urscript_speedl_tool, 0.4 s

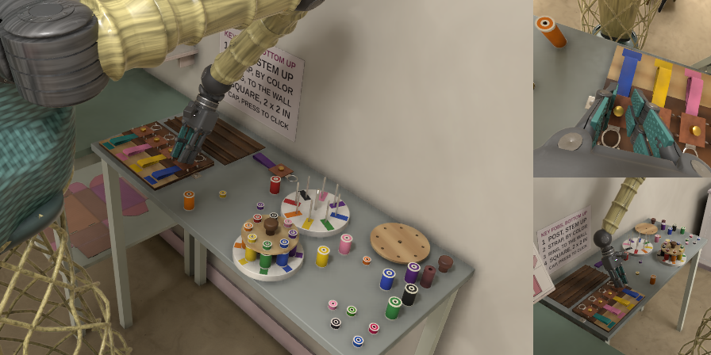R -170 854 1315, -36 86 -35, -68 0 73, 25. Base. Camera 905, 4 57 82, 100 -7 0

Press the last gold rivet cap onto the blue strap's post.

speedl(in_tool([0.008, 0.000, -0.012, 0.00, 0.00, 0.00]), a=5)
rq_move(199)
set_base([0.000, 0.000, 0.000])
